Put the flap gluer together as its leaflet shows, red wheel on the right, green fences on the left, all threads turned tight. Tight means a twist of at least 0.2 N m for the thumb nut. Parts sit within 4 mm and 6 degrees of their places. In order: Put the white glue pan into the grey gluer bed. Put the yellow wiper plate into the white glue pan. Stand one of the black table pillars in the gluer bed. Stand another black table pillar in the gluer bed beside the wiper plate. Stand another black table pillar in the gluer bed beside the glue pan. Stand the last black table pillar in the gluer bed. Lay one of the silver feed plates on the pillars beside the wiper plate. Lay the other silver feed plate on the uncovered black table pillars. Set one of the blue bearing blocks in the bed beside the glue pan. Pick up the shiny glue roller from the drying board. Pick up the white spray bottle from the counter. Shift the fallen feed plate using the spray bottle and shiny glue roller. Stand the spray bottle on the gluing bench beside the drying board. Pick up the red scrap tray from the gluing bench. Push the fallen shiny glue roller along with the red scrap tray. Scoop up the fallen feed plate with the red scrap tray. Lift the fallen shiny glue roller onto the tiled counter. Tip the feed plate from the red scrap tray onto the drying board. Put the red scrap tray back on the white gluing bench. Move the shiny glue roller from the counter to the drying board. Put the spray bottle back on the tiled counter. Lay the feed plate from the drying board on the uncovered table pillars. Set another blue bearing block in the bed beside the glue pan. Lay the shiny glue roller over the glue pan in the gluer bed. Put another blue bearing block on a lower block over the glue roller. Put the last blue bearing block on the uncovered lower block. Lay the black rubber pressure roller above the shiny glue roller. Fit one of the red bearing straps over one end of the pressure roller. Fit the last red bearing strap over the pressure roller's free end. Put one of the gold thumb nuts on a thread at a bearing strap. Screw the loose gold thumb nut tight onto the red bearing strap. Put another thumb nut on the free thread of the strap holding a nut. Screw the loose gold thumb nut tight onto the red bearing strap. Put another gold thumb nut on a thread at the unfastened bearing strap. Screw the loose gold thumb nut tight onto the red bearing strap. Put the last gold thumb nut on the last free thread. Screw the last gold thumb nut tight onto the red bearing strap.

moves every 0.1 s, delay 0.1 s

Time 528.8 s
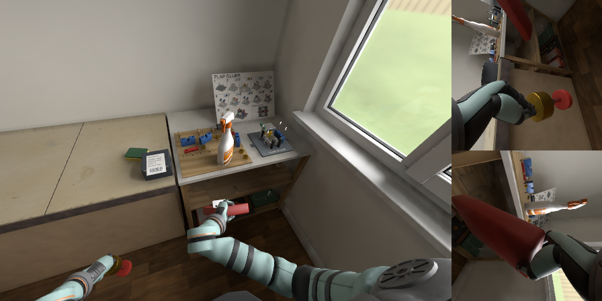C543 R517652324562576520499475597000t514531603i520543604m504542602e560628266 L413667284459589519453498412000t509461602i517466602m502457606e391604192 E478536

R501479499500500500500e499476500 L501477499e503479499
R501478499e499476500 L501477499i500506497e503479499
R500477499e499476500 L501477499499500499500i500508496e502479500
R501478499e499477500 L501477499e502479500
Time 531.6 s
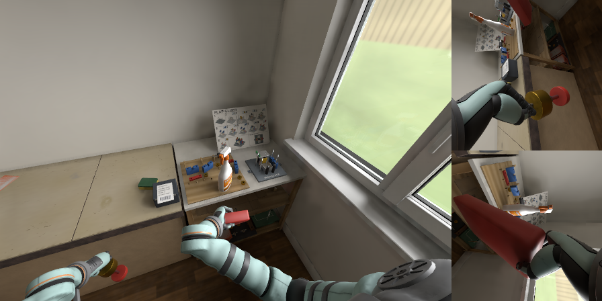C538 R510641329565575513496487599000t514531603i518543604m504542602e549628271 L400662301454588511455488411000t508460602i516466602m502457606e385602209 E478536

R499473490496500497500e484499495 L490480507497499502500i500508496
R499477491497499498500e487499498 L492483506498499502500i500506497
R499481492498499499500e489499499 L494485505499500502500i500502499
R500484493498500499500e491498500 L495487504499500502500t508480490i498511493m503517490
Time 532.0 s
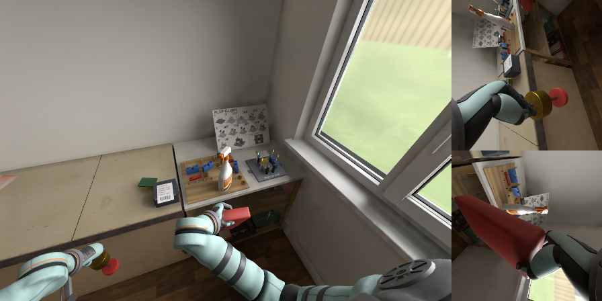C538 R509630325568573509494494600000t514531603i518543604m504542602e543628268 L395655304452587507457483411000t509460602i517467602m502457606e382597214 E478536

R500488495499500499500e493498500 L496489503499499501500t507479489i499509495
R501491497e495499500 L498492501
R501495498500500500500e497500501 L500495500i498510494m503516492
Rt504529484i499487493m501489494e499499501 Lm503516491
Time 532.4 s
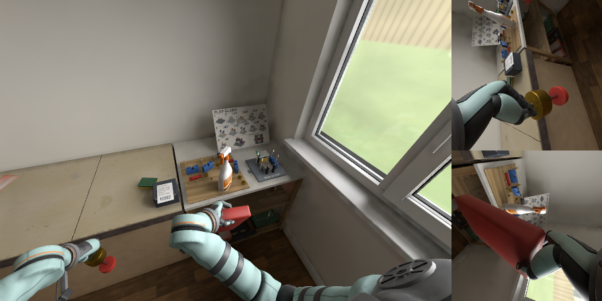C538 R509626323569572507494496600000t514531603i518543604m504542602e540627268 L393652305450587505458481411000t509460602i517468601m502457606e381595215 E478536

hold
hold
Lt508480490m503517490
hold
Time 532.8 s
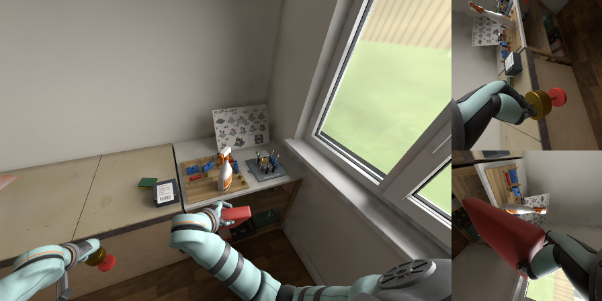C538 R509626323569572507494496600000t513531603i516543604m503541601e540627268 L393653305450587505458481411000t509460602i517469601m502457606e381595215 E478536

R502498499 L502496499t507479488m503516491
R502498498
Rt503529484
L502497499
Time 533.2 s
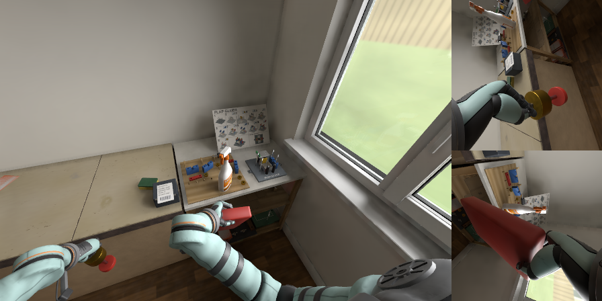C538 R509626323569572507494496600000t513531603i516543604m503541602e540627268 L393652305450587505458481411000t509460602i517469601m502457606e381595215 E478536

hold
hold
B504500500
B514501500
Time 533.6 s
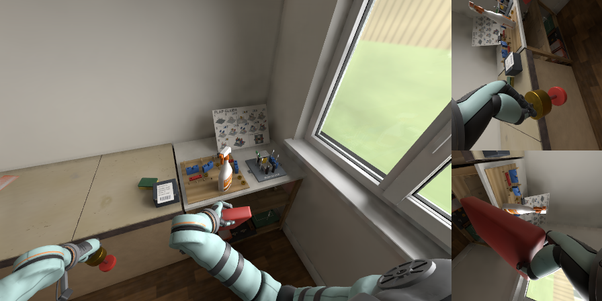C538 R509626323569572507494496600000t513531603i516543604m503541602e540627268 L393652305450587505458481411000t509460602i516469601m502457606e381595215 E478536

B526502500
L499500504499500500500 B538503500
B548503500
Rt502529484 L499500504 B555504500
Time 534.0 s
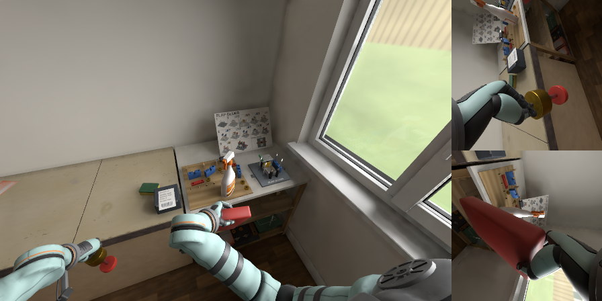C537 R508626324569572507494496600000t513531603i516543604m503542602e540627268 L392652307450587505458481411000t509460602i516470601m502457606e381595216 E478536

B559505500
Lt508480489m503517489 B561505500
Lt507479489m503516491 B561504500
B558504500
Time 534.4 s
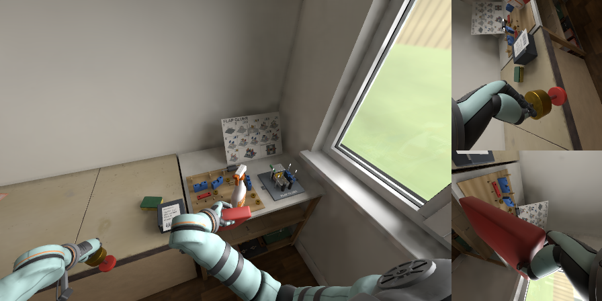C538 R509627323569572507494496600000t512531603i516543604m503542602e541627265 L393653305450587504458480412000t510460602i516470601m502457606e382595212 E478536

B552504500
B544503500
Lt508480489m503517489 B534502500
B522502500
